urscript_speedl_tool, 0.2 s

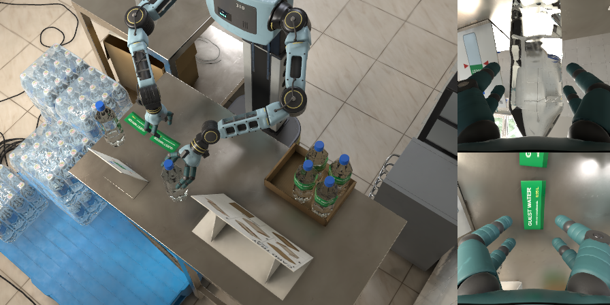R -357 1718 1036, 0 100 0, 58 0 81, 56, tips 18 -36 131, 19 36 131, -19 36 131, -19 -36 131. L -283 1676 804, -65 63 -43, 55 -1 -84, 88, tips 19 51 131, 19 -53 131, -19 -52 131, -19 53 132. Base. Camera 1840, -4 88 47, 100 5 0

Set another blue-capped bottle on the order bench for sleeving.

speedl(in_tool([0.000, 0.000, 0.000, 0.00, 0.00, 0.00]), a=5) # right
rq_move(127) # right
set_thumb([0.000, 0.000, 0.000]) # right
set_index([0.000, 0.000, 0.000]) # right
set_middle([0.000, 0.000, 0.000]) # right
set_ring([0.000, 0.000, 0.000]) # right
speedl(in_tool([0.000, 0.000, 0.000, 0.00, 0.00, 0.00]), a=5) # left
rq_move(74) # left
set_thumb([0.000, -0.014, 0.000]) # left
set_index([0.000, 0.011, 0.000]) # left
set_middle([0.000, 0.013, 0.000]) # left
set_ring([0.000, -0.008, 0.000]) # left
set_base([0.000, 0.000, 0.00])
